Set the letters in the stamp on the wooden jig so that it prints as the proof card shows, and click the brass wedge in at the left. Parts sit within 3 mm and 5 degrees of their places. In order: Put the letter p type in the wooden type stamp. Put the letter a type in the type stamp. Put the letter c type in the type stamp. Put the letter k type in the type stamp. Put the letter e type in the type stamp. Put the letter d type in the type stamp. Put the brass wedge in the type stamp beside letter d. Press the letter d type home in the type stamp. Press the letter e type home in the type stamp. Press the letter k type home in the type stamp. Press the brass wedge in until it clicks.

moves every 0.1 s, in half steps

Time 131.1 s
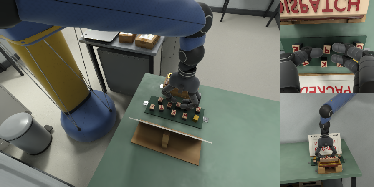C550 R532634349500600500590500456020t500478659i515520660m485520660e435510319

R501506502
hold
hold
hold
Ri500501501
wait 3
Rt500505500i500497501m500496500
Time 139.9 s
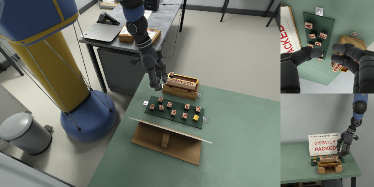C550 R513619365535590473526519595020t500478659i515520660m485521660e434460334

R473496467470422526500e488466510
R472498465470420526500e487468506
R473498467475420529500e486470502
R475504466485420534500e481476493
R480512469495424537500e479492479
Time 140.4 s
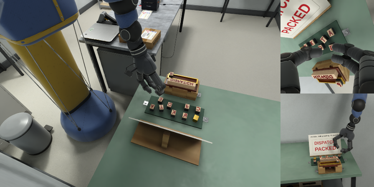C550 R506620354531592477443537574020t500478659i515520660m485521660e430450336

R482522470504432539500e476526451
R486530475511440536500e473564418
R488534481516454531500e475584412
R492526488513470521500e482574434
R494514495508484512500e490552461
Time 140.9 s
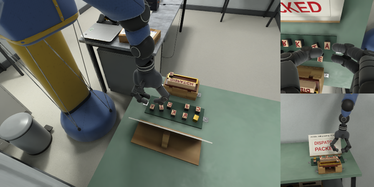C550 R502628348510599496408511538020t500478659i515520660m485521660e424463320

Re497526482
hold
hold
R501498502
hold
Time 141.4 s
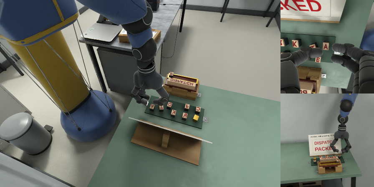C550 R501628348508600497407509536020t500478659i515520660m485521660e423465318

hold
R501498502
hold
hold
R501500502e500516492
R503504501500498500500e498526486
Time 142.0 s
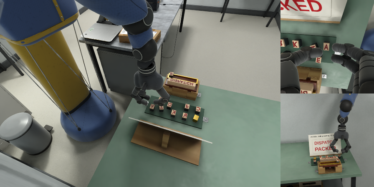C550 R502629348508600497407509536020t500478659i515520660m485521660e423466317

R504508501e499534484
R505512503e502538485
R503516501e502540485
R503516503e502540485
R501516502e502542485
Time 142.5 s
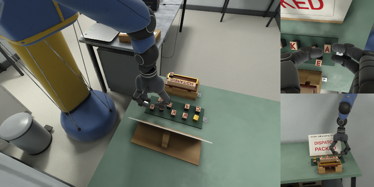C550 R503633348508600497407508536020t500478659i515520660m485521660e422474313

R501514504e500538485
R499512503e495536483
R499506503e496530487
Re500520494
hold
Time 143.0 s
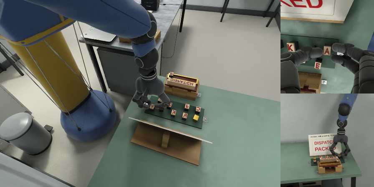C550 R503636348508600497407508536020t500478659i515520660m485521660e421481310

hold
hold
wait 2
R499496503
hold
hold
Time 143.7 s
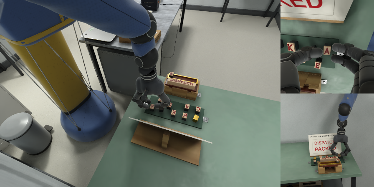C550 R503636348508600497407509536020t500478659i515520660m485521660e421480310

hold
Rt500507500i500495500m500494500
R499498503
Ri500495500
Rt500504500i500495500m500494500
Rt500500498i500499499m500498498
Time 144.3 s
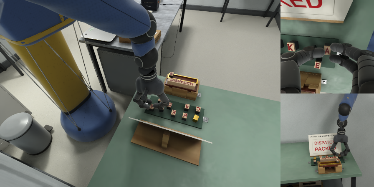C550 R503635348508600497407509536010t500483660i515516661m485516661e421480310

Rt500503497i500497498m500496498
Rt500506495i500496497m500495496
hold
R499492504t500507496i500495498m500494497e499508496
R499480504498500501500e493508492
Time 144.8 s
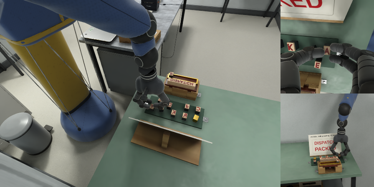C550 R503635348508600497407509536011t500482659i515515660m485515660e421481309

R503460510492500496500e491502492
R509438516483500493500e503480510
R520422530473500487500e522472529
R533416544462502485500e547470557
R543424558459502483500
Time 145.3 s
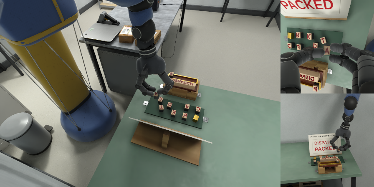C550 R507619353517596480409523533011t500482659i515515660m485515660e424475314

R553444569464500486500
R560466573476500491500
R565484574489500497500
R564494570500502506500e555516571
R561496569510502514500e546522559
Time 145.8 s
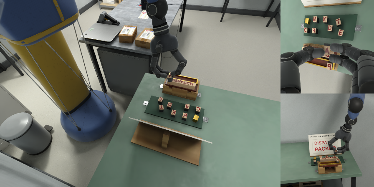C550 R524611372520592465410531530011t500482659i515515660m485515660e441472337

R557498562519502521500e536532541
R546506547527500527500e529542527
R536512535529502527500
R524520522526502523500
R512522513517500516500
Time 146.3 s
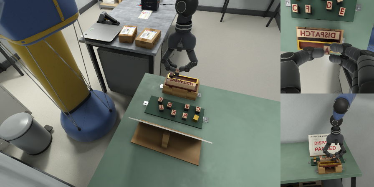C550 R534615382498599486406502535011t500482659i515515660m485515660e449481346

R504516507509500508500
R499510504503500503500
hold
hold
hold
R499498503499500503500
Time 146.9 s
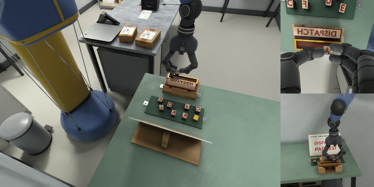C550 R534617383495599489406499535011t500482659i515515660m485515660e450485346

R499500503497500505500
R497502505496500508500
R495502506495500510500
R497502505495500510500
R497502505496500508500
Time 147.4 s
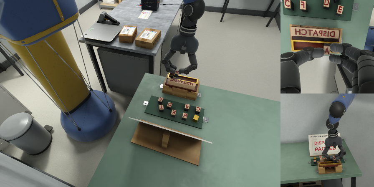C550 R533618383488598486407494535011t500482659i515515660m485515660e454486353

R497504505495500504500
R499506504492500502500
R499504504
R500500508
R499498504506500498500
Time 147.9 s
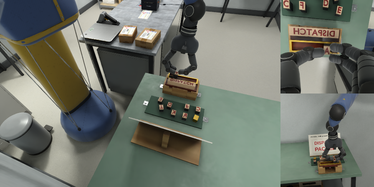C550 R533620384486597482407493535011t500482659i515515660m485515660e456487357

R496500501515500495500
R492500496520502492500
R492500494522502491500
R494500494519502492500
R494500495515502493500
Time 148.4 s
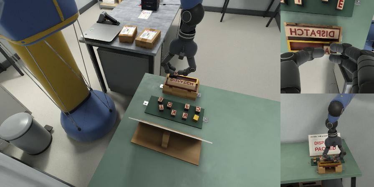C550 R532620383492600498407493535011t500482659i515515660m485515660e449489342

hold
hold
hold
Rt500506497i500496498m500496498
Rt500502499i500499499m500499499
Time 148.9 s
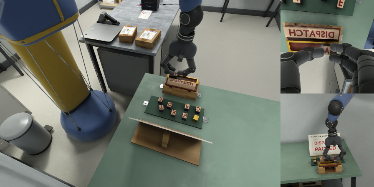C550 R532620383493600501407493535011t500482659i515515660m485515660e447490339

Rt500499500i500501500m500501500
Rt500497500i500502500m500502500
Rt500496500i500504500m500504500
Rt500496500i500505500m500505500
hold
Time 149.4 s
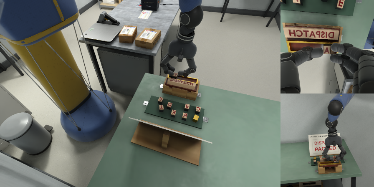C550 R532620383493600501407493535018t500479659i515519660m485519660e447490339

Ri500502500m500502500
hold
R499492503
R500484500501500496500
R502476493497500484500
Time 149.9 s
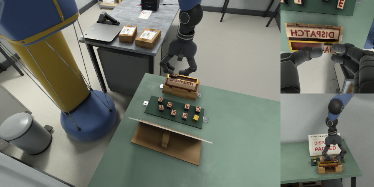C550 R532619382494600501407494535021t500478659i515521660m485521660e446489338

R505472482492500469500
R509476468488500449500
R516486455487500439500e428490409
R522494441489500445500e436504421
R531498430491500457500e447512437
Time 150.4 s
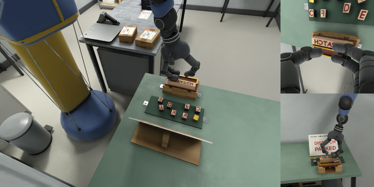C550 R538614370538592492414538534021t500478659i515521660m485521660e431484319

R538504421496500480500
R544512417501500504500
R546524419505500524500
R540536427507500537500
R534538441509500541500
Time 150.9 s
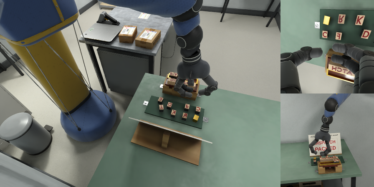C550 R549621349524597495409524535021t500478659i515521660m485521660e433490319

R527538458508500539500
R520532469506502534500
R512522479504502526500
R507510489501500516500
R503502497
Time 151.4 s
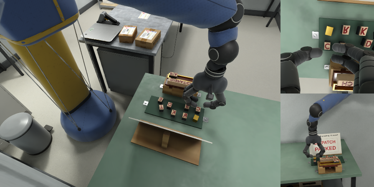C550 R552628342500600501407500536021t500478659i515521660m485521660e448501338

hold
hold
hold
hold
R499500504
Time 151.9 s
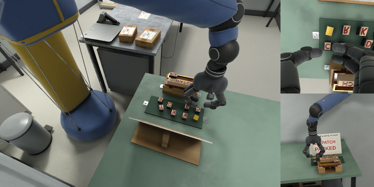C550 R552629342500600500407500536021t500478659i515521660m485521660e449501339

R497504503
R497508503
R496512501
R498516501
R499516503
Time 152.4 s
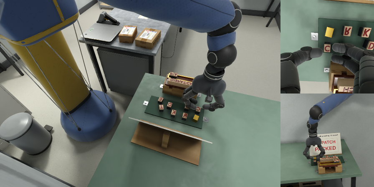C550 R552632342500600500407500536021t500478659i515521660m485521660e449503339

R499516504
R497514503
R497510503
R499504503
R499502503
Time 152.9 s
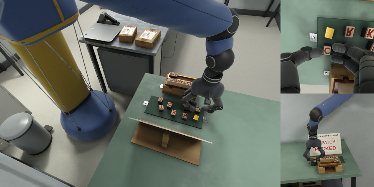C550 R552636342500600500407500536021t500478659i515521660m485521660e449506339

hold
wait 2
Rt500506500i500495500m500495500
hold
Ri500495500m500495500
Rt500504500i500495500m500495500
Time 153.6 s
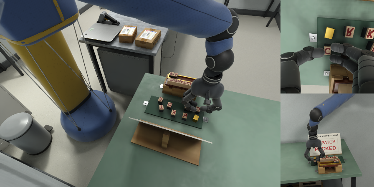C550 R552636342500600500407500536011t500483659i515516660m485516660e449506339

Rt500498500i500499500m500499500
Rt500501498i500498498m500498498
Rt500502497i500498498m500497498
Rt500504498i500497498
R499490503m500497499
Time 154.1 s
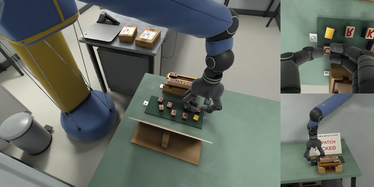C550 R552636342500600500407500536011t500482658i515515660m485515660e449506339

R499480504i500496499m500496499
R495462506496506493500t500505497m500496498
R493440511486516483500i500495498m500495498e471450461
R490424514480528470500e455436443
R489424524479538460500t500507496i500494497m500494497e448442439
